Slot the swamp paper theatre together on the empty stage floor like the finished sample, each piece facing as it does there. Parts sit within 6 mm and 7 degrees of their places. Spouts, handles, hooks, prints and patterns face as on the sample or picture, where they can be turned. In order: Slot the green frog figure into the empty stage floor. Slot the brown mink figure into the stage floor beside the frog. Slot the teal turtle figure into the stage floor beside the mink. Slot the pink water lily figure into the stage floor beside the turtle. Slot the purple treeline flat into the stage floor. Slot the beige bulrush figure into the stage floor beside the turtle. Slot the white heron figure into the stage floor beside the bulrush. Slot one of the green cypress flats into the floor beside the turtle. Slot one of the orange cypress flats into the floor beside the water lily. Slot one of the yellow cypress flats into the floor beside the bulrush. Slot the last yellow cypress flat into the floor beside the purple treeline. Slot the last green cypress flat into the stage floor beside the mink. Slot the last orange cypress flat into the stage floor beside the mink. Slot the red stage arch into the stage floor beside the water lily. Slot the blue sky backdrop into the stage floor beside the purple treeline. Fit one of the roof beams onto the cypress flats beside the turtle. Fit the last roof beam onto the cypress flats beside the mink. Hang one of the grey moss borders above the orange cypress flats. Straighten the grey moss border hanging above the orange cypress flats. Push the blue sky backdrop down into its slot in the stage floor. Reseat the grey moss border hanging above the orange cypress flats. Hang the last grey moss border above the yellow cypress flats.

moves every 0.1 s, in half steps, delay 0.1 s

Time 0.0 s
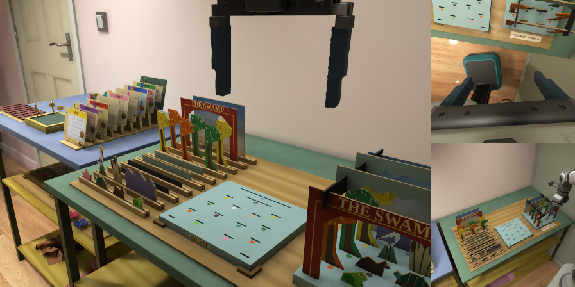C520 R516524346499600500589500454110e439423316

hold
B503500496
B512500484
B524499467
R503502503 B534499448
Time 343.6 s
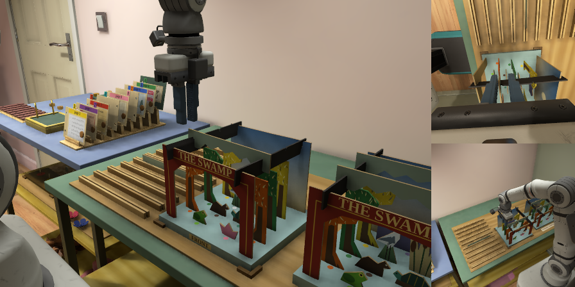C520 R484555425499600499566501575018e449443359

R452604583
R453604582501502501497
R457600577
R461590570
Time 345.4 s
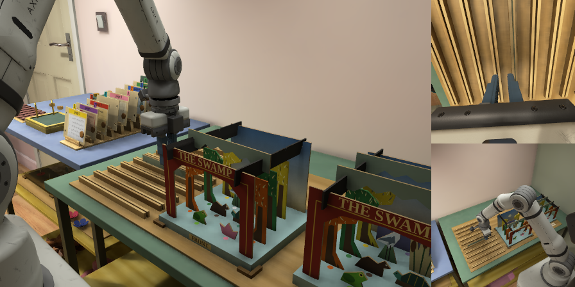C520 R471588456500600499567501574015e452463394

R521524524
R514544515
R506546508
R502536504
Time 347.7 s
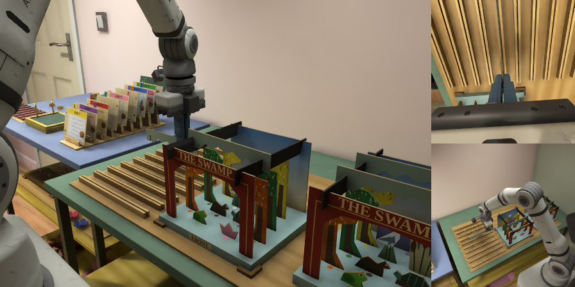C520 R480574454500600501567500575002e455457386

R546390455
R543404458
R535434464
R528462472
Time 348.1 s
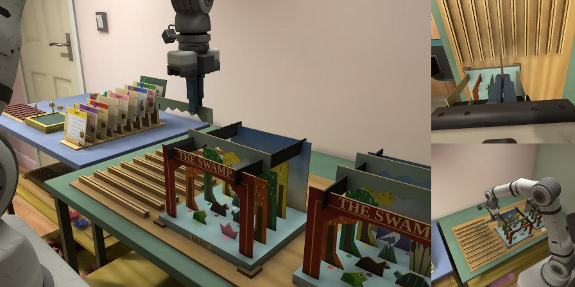C520 R489552445499600501567500575002e454448371

R528486474
R532498470
R550508451
R569512433
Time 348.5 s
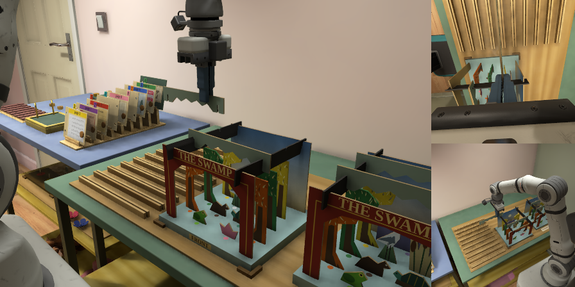C520 R495547439499600500567500575002e454446367

R586516416
R591518410500500500500
R589520410
R581518419
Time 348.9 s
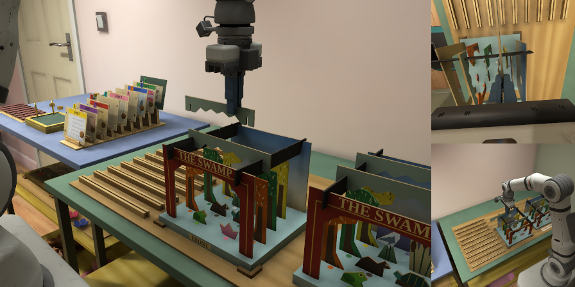C520 R511550424499600501567500575002e459445361

R559514443
R536510465
R518504483
R508502491
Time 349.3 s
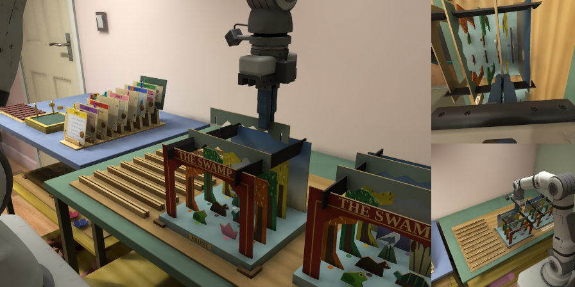C520 R523553411499600501567500575002e464446357

hold
hold
R500500500
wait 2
R501500499
R500502497
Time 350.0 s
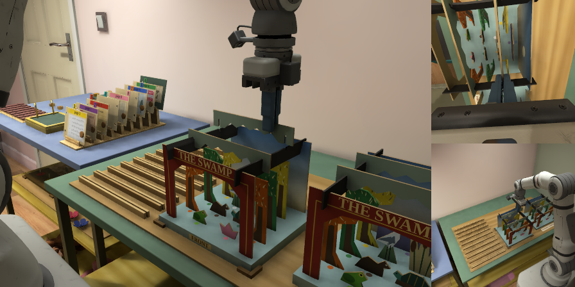C520 R524553410499600500567500575002e465446357

R500504497
R499508499
R500508500
R500508500
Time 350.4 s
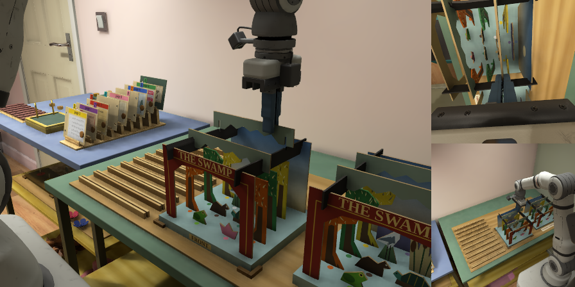C520 R524554410499600501567500575002e465446357

R500508500
R499508499
R500508500
R500508500
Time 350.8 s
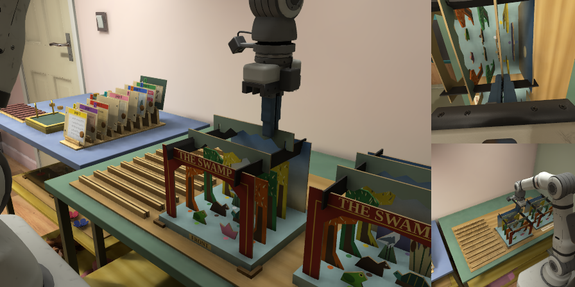C520 R524556410499600500567500575002e466447358

R500508500
R500508500
R500508500
R500508500
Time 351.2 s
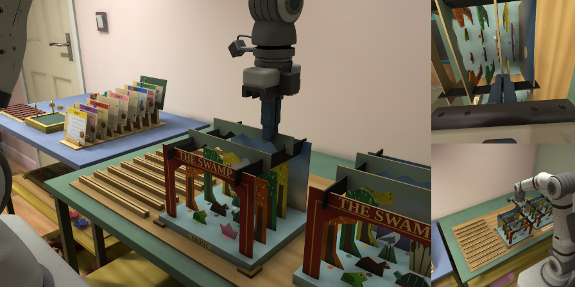C520 R524558410499600501567500575002e466447358

R500508500
R500508500
R500506500
R500504500
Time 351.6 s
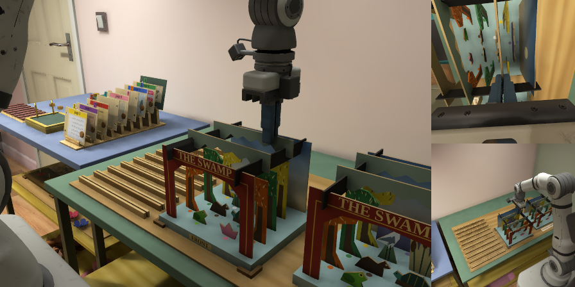C520 R524559410499600500567500575002e467447359

R500500500
hold
hold
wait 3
R500500500500500500510
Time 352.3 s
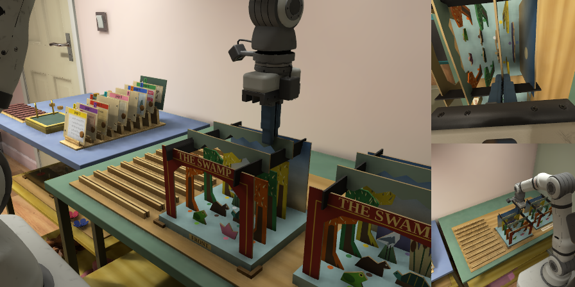C520 R524559410499600501567500575002e467447359

R500500500500500500506
hold
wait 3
R501496499
R501492499500500500513
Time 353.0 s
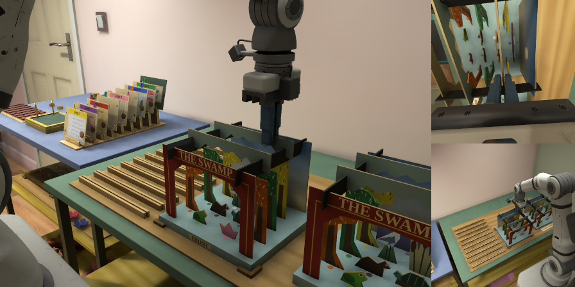C520 R524560410499600501567500575006e467447359

R500482500
R499470499500500500527
R495448493
R493430483500500500540
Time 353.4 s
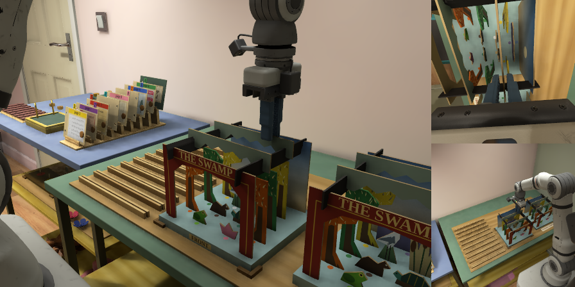C520 R524556410499600501567500575017e466447358

R484416467500500500540
R479410454499500499540
R477414450499500499540
R479424454499500499540
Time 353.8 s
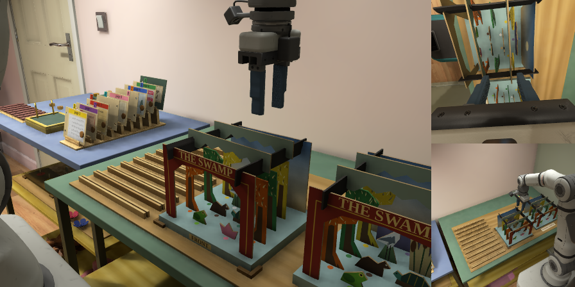C520 R522541404499600501567500575053e457442350

R486446468500500500540
R490466481500500500539
R497484492
R498494496
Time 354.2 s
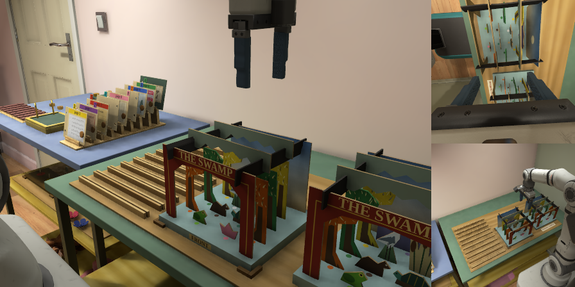C520 R518529397500600501567499575089e449439342

R500496497
hold
hold
hold
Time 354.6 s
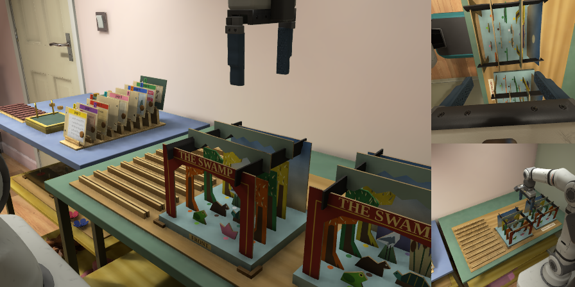C520 R518528396500600500567500575110e449439342

hold
hold
hold
hold
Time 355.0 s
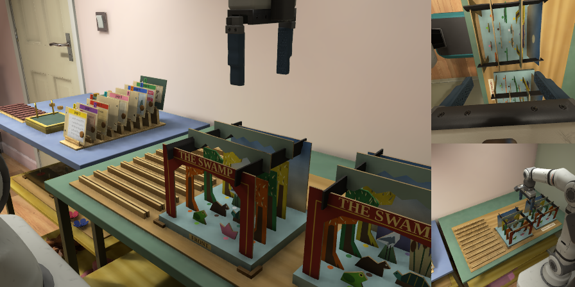C520 R518528396500600500567500575110e449439342

hold
hold
hold
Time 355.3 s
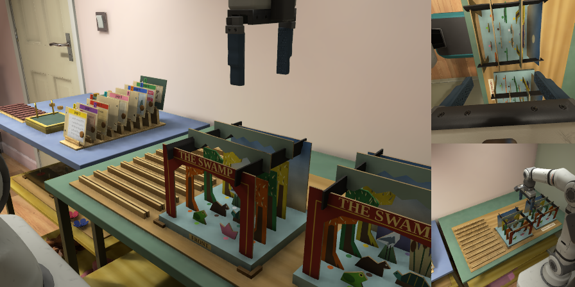C520 R518528396500600500567500575110e449439342

hold
hold
hold
hold
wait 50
done
